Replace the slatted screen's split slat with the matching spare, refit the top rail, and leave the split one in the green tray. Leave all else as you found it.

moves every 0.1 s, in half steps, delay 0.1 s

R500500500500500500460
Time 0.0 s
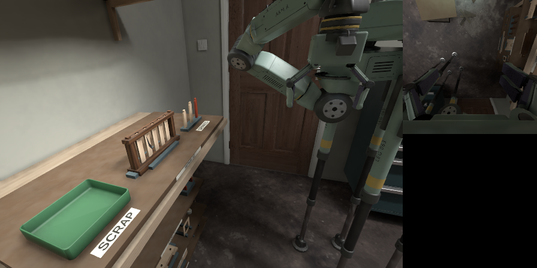C526 R564538352497600499406498535120e536511431

R494500502498514501460
R485498506496538501460
R472498513493564500460e515492538
R460498517490584497460e514498547
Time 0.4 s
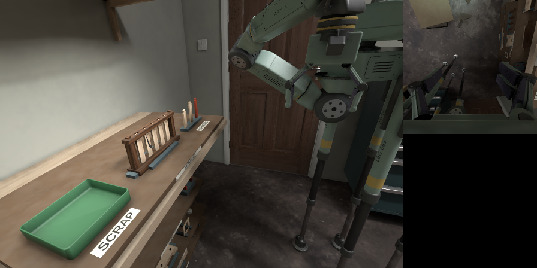C526 R561538354496600497419499558102e538510436

R448498520488600497460e509510550
R439498525485608496460e515510558
R433498527484616495460e524506564
R433496527483614493500e522508558
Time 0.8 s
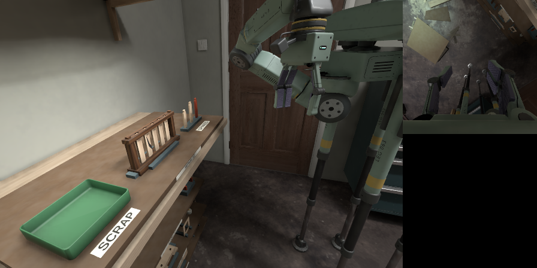C526 R549537359495599489482509598065e541512448

R433496527480616490500e520512555
R433498527481614487500e516516550
R432498529478616484500e520516548
R431498528477614482500e515520541
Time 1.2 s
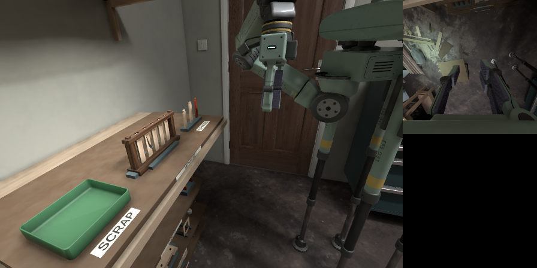C526 R534537364491598480563521575044e545515458

R434498528478612479500e514518537
R433500527478610476500e511518532
R433500527477612475500e518510531
R433500527476610473500e510518527
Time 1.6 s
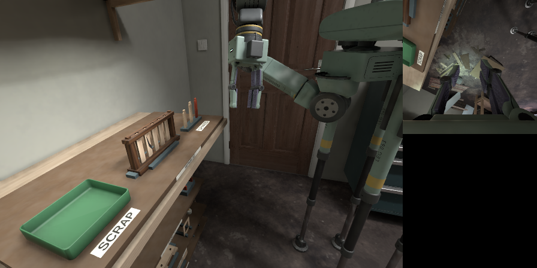C526 R520537370488595472599513502044e548518465

R432498529475610469500e512516526
R434500528473608466500e502526520
R434502528473608466500e507518520
R433502527471608464500e506518518
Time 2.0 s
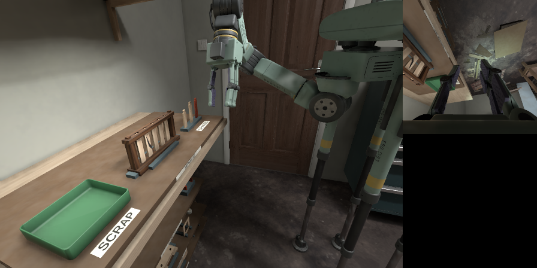C526 R506537376486592464570484430044e550523470

R433502527471606460500e502518513
R434502525469604458500
R431504528469606454500
R432502529469604454500
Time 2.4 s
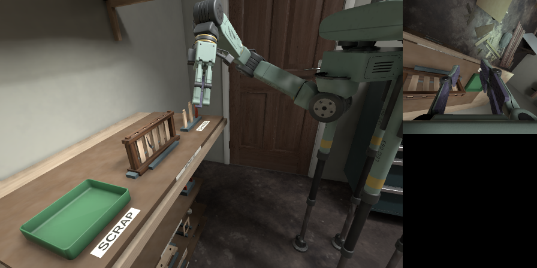C526 R492537382483588456495455411044e551525473

R432502529468602452500e499512506
R436504527466598450500
R433506527466598446500
R433504527464596444500e502492499
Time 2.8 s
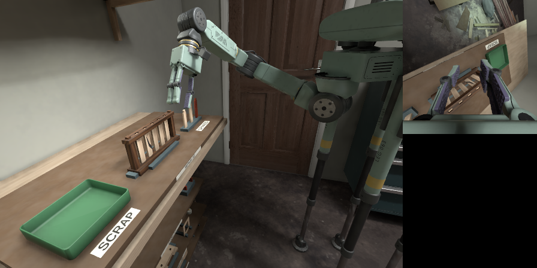C526 R477538388480583449424454455044e550527473

R431504528466592446500e499492496
R434504528468582449500e495496494
R436504527470570455500e491502491
R440504524474554464500e487508489
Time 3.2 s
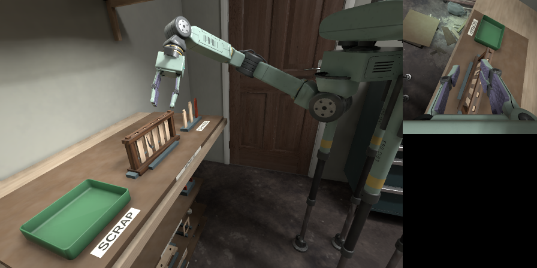C526 R463539394478578442403485517044e549526472

R450504519481536477500e487510489
R457504516485522486500e489510491
R468502514491512494500
R475502510494506499500
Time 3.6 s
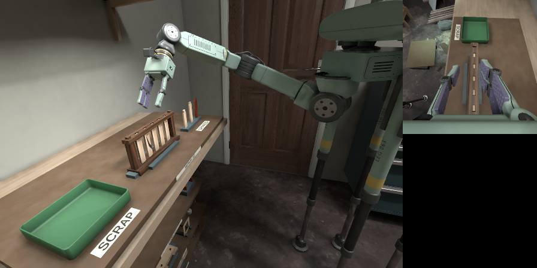C526 R454540398476574437407500536044e546528469

R486502505
hold
hold
R501504502
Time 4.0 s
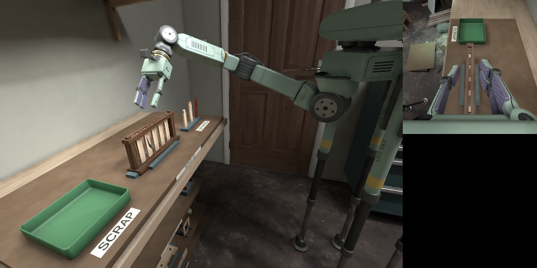C526 R452540399475573437407500537044e545528469

R501524504504498499500
R502546506506498498500
R502560503506500498500
R502558503506500498500
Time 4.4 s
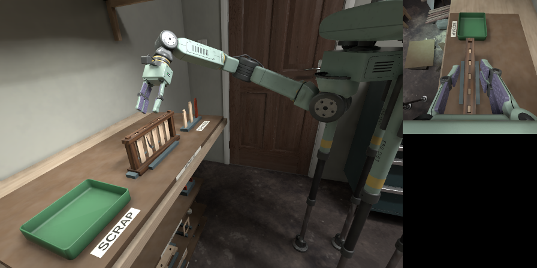C526 R453548399476575439407500537044e546532471

R501546502e504512509
R501530502
hold
R500504500
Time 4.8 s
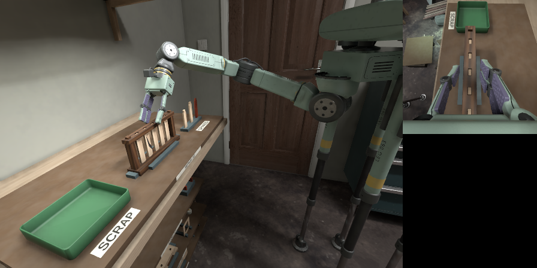C526 R453555400476577440407500536044e546534472

hold
hold
R500500500500500500460
R500500500500500500460
R500500500500500500460
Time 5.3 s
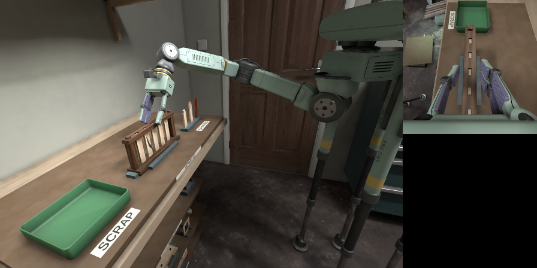C526 R453555400476577440407500536041e546534472

R500500500500500500462
hold
hold
hold
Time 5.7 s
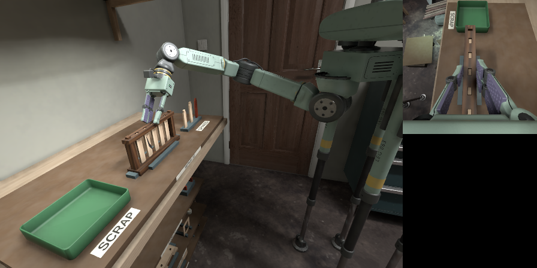C526 R453555400476577440407500536027e546534472

hold
R500498500
R500488500
R500474500
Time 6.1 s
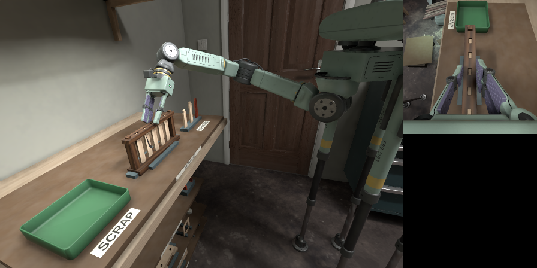C526 R453555400477577440407500536027e546533472

R500466500
R503462500
R515458494
R532456486
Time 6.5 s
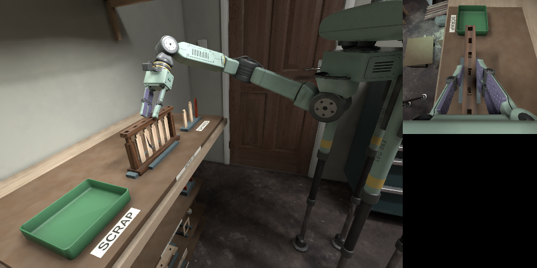C526 R453548400476577440407500536027e546530470

R562472477e536474526
R587496467e551482542
R584536469e548504549
R562572477e533524543
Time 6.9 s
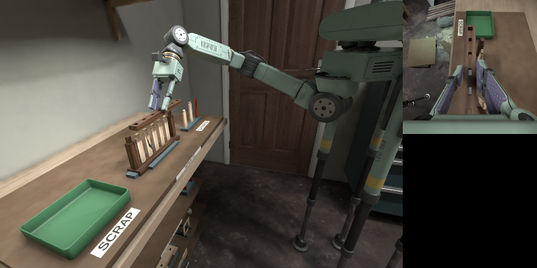C526 R467544394476577441407499537027e555527478

R535600487e520540535
R512606496e509548526
R500598500e500546517
R500588500e501540514
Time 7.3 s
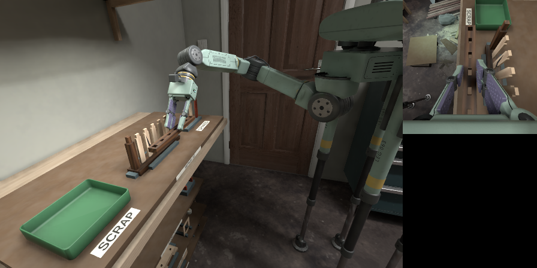C526 R473564392476577440407500536027e557536483

R501558502
R501528502
hold
hold
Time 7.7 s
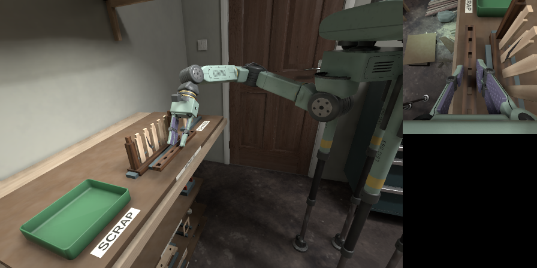C526 R473575392476577440407500536027e558540485

hold
R500516500
R500532500
R500536500
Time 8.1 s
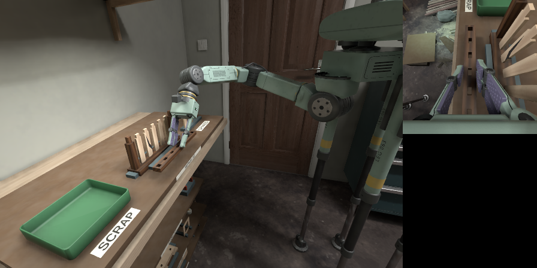C526 R473577392477577440407500536027e557541485

R498526501
R500516500
R500510500
hold
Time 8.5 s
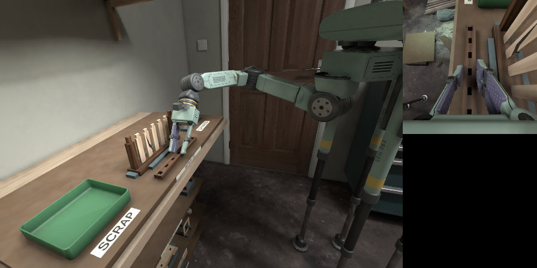C526 R473582392476577440407500536027e557543485

hold
R500500500500500500511
hold
hold
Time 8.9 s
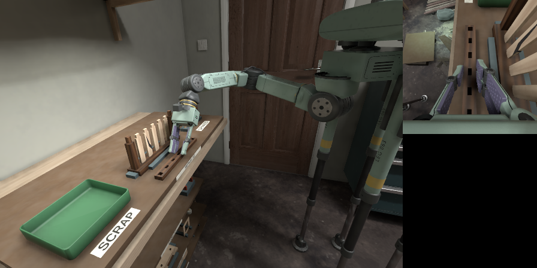C526 R473582392476577440407500536029e557543485

hold
R500496500
R499476498
R498450497502500499500e497468490
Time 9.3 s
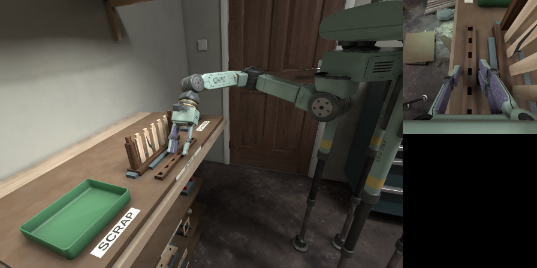C526 R473581392476577440407500536038e557543485

R497422492506500498500e491444477
R495398486510500497500e483428463
R493390483514500495500e478426452
R483392483513500493500e473432443
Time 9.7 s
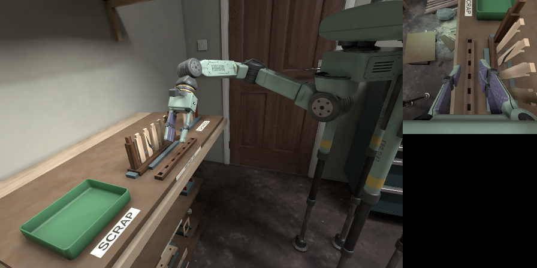C526 R472563390478580444407499536038e554529478

R456408487509500496500e462446431
R428428493508500497500e444478422
R410466501506500498500e432512423
R406498507
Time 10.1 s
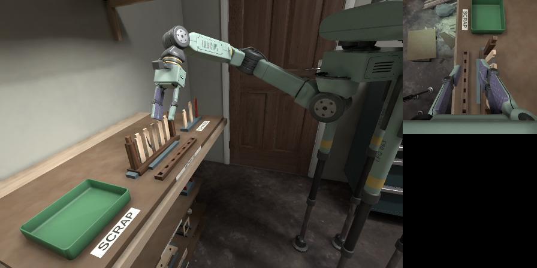C526 R462545388481584450407500536038e543524463

R429512507
R455510506
R481506504
hold
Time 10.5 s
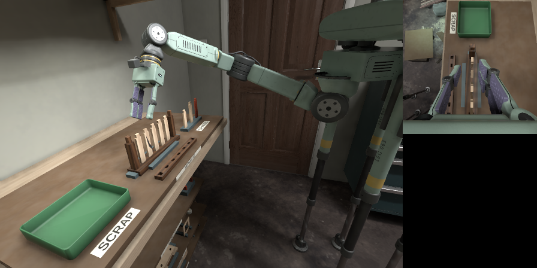C526 R449546389481585450407501536038e537526455

R498502501
hold
R500504500500500500482
R500518500
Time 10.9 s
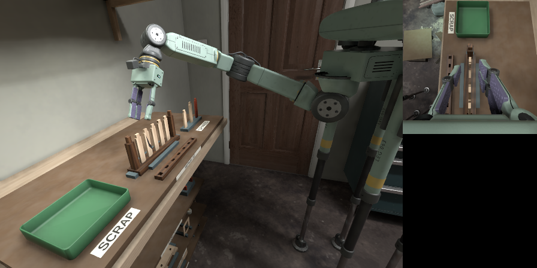C526 R449547389481585451407500536038e537527455

R498536501
R498548501
R501550502501502502500e505518521
R503546500e507514520
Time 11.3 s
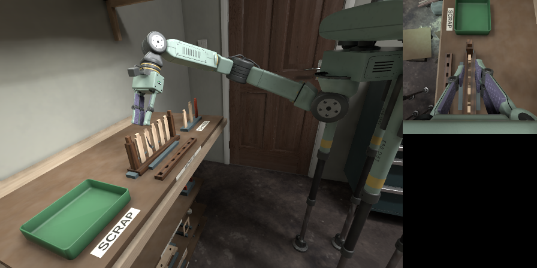C526 R448554389481585451407500536020e537531458

R501536502500500500500
R500526500
R499518498
hold
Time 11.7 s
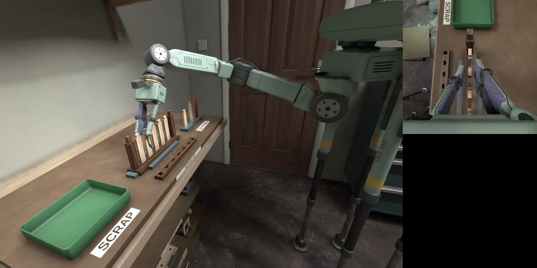C526 R449562389480585451407500537020e538533460

R500502500
hold
hold
R500500500500500500480
hold
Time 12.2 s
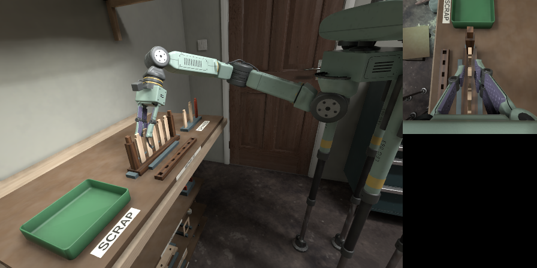C526 R448562389480585451407500537019e538534460

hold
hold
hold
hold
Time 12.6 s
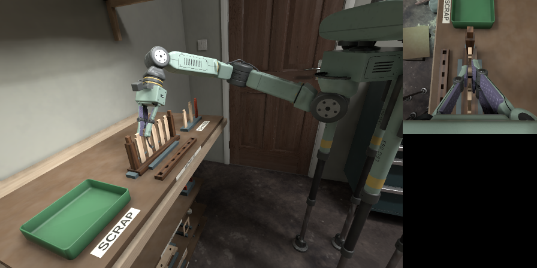C526 R448562389480585451407500537006e538534460

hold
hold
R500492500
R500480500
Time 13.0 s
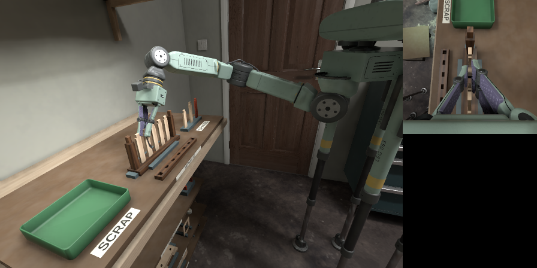C526 R448562389480585451407500537006e538533460

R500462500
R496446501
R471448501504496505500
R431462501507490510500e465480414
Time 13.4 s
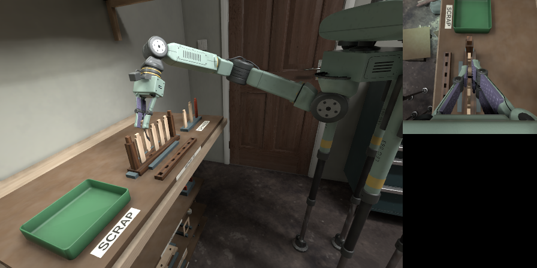C526 R446552390480585451407498536007e536530455

R418484486513480518500e457488393
R433498462520470528500e467494403
R456502446523464535500e482496434
R468502442523460535500e490498448
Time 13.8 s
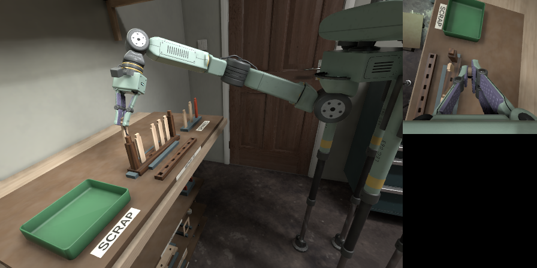C526 R433550383475587457403479515006e529528435

R472504441523460535500e490496455
R471508440525460534500
R473506438523460535500
R473504438523462535500
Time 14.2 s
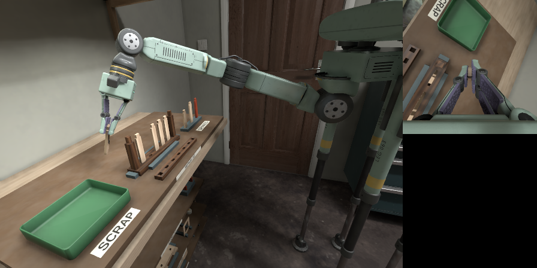C526 R427551371465586463412457481006e527528425

R473504438523460535500
R475506439525460534500
R483510439523460535500
R493514439522462534500e498502501
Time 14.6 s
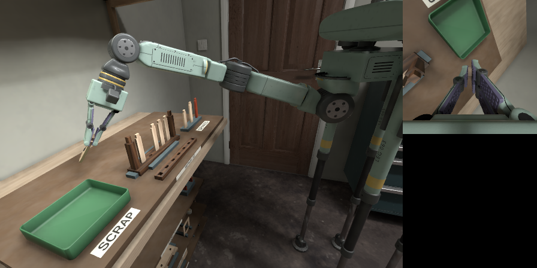C526 R422553358455583466435444450006e526529418

R503520439522460534500
R513526439522460534500
R524536438522460534500
R537542439524460532500
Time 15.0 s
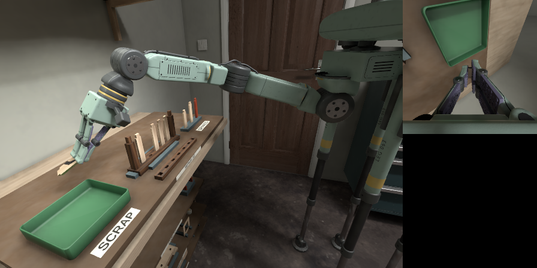C526 R424558344445576465468442425006e525531422

R544542441522462531500e504500529
R544542445520466528500e504498522
R533532461515474521500e502500513
R521520475508484511500e500504507
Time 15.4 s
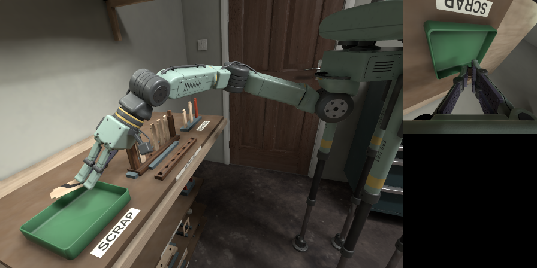C526 R432567333439569462499451413006e526531427

R509508489504494505500e501500502
hold
hold
hold
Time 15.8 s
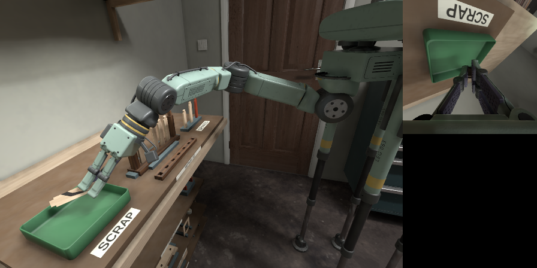C526 R433568332438568461502452412006e526531427

R500518500
R500538500
R499548498
R499544498
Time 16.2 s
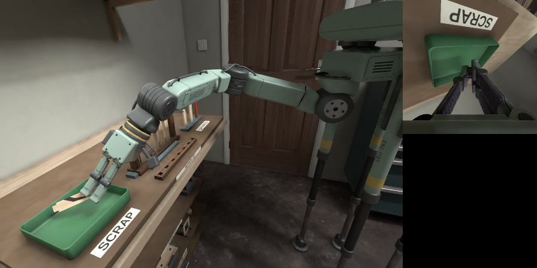C526 R433574332438569461502452412006e525534428

R500530500500498500500e499510506
R501518502
hold
hold
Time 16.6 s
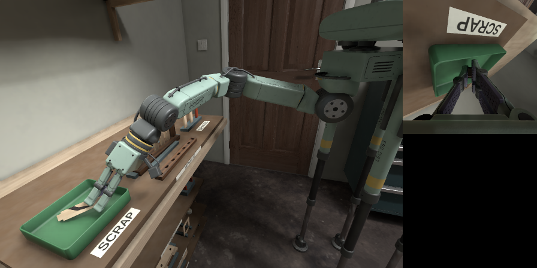C526 R433579332439569461503452412006e525536428

hold
R500500500500500500518
hold
hold
hold
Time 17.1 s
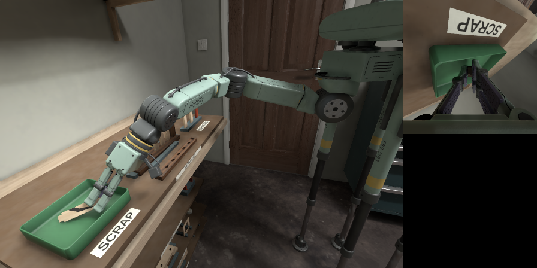C526 R433579332439569461503452412014e525536428

hold
hold
R500486500499502498500
R502464499498506497500
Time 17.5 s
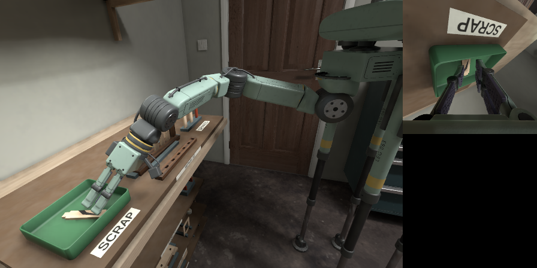C526 R433579332439569461503452412024e525535428

R506438498493512490500
R510416497486522481500e509460479
R517412507481530474500e510464483
R527420520480534472500e508476497
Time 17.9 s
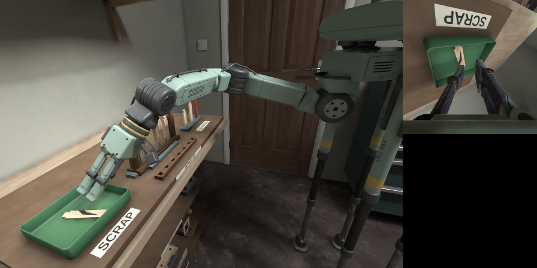C526 R435564331441572463487446417024e527529425

R533444543482534471500e509486523
R540460562482534471500e507500547
R547472575482534471500
R549478578480532472500
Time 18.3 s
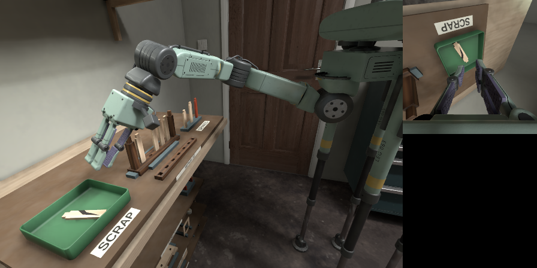C526 R443553341448578466456441432024e529527434

R549480578480532472500
R551480584480534470500
R549482591480534470500e532492571
R546484598480534470500e538494576
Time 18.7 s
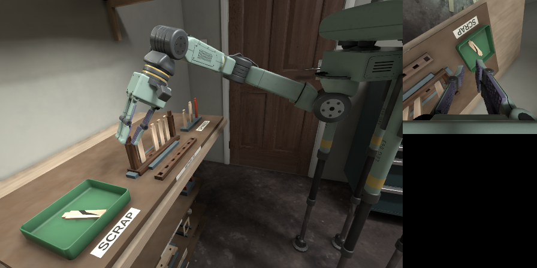C526 R454548358455583466431444454024e534526449

R545488603482532471500e541500577
R543492607483530473500e545504579
R536496610484526475500e545512576
R531498611485524476500e546516570
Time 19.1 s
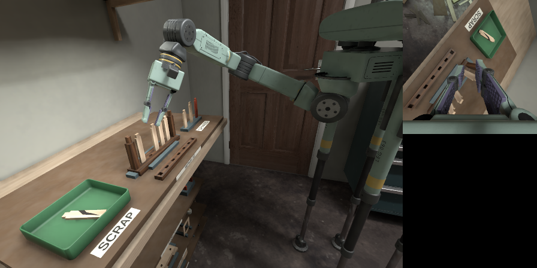C526 R463545380464586463413454480024e544527465

R528504610486522478500e547518565
R525506616488522479500e547520562
R522506612489520481500e546524556
R521508614490520483500e548522552
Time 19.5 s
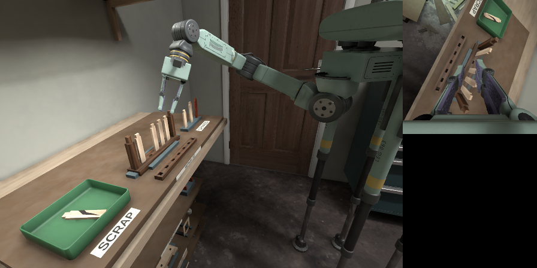C526 R469545403470587460406467498024e554531479

R520510612490518483500e549520546
R521508614488518484500e545518541
R521508611488518484500e544518537
R520508612490520483500e542512531
